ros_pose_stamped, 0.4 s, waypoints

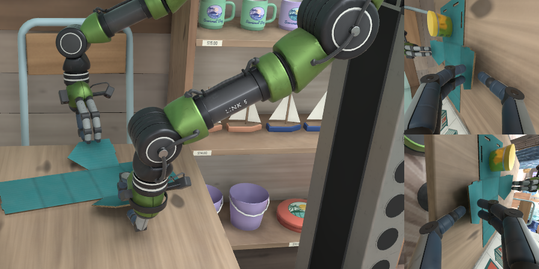R 494 -248 789, -3 75 -66, -2 66 75, 21, tips 0 -20 145, 12 18 147, -12 18 147. L 492 39 789, -3 -75 -66, 1 66 -75, 21, tips 0 20 145, 12 -19 147, -12 -18 146. Base. Camera 802 922 1384, -41 -81 -43, -90 42 8
right_pose: {position: {x: 0.4939, y: -0.2483, z: 0.7895}, orientation: {x: 0.014, y: -0.911, z: -0.413, w: 0.012}}
right_gripper: {position: 0.0209}
right_thumb: {thumb_x: 0.0000, thumb_y: -0.0196, thumb_z: 0.1454}
right_index: {index_x: 0.0115, index_y: 0.0184, index_z: 0.1465}
right_middle: {middle_x: -0.0115, middle_y: 0.0184, middle_z: 0.1465}
left_pose: {position: {x: 0.4924, y: 0.0388, z: 0.7890}, orientation: {x: -0.010, y: -0.910, z: 0.414, w: 0.011}}
left_gripper: {position: 0.0210}
left_thumb: {thumb_x: 0.0000, thumb_y: 0.0197, thumb_z: 0.1450}
left_index: {index_x: 0.0115, index_y: -0.0185, index_z: 0.1467}
left_middle: {middle_x: -0.0115, middle_y: -0.0183, middle_z: 0.1464}
base: {forward: 0.0000, left: 0.0000, turn_left: 0.000}

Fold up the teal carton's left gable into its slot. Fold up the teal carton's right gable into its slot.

right_pose: {position: {x: 0.4943, y: -0.2290, z: 0.8023}, orientation: {x: 0.039, y: -0.916, z: -0.395, w: 0.061}}
right_gripper: {position: 0.0074}
right_thumb: {thumb_x: 0.0000, thumb_y: -0.0121, thumb_z: 0.1454}
right_index: {index_x: 0.0115, index_y: 0.0112, index_z: 0.1465}
right_middle: {middle_x: -0.0115, middle_y: 0.0112, middle_z: 0.1465}
left_pose: {position: {x: 0.4933, y: 0.0194, z: 0.8024}, orientation: {x: -0.034, y: -0.916, z: 0.396, w: 0.061}}
left_gripper: {position: 0.0094}
left_thumb: {thumb_x: 0.0000, thumb_y: 0.0139, thumb_z: 0.1451}
left_index: {index_x: 0.0115, index_y: -0.0111, index_z: 0.1468}
left_middle: {middle_x: -0.0115, middle_y: -0.0115, middle_z: 0.1465}
base: {forward: -0.0002, left: 0.0003, turn_left: 0.000}
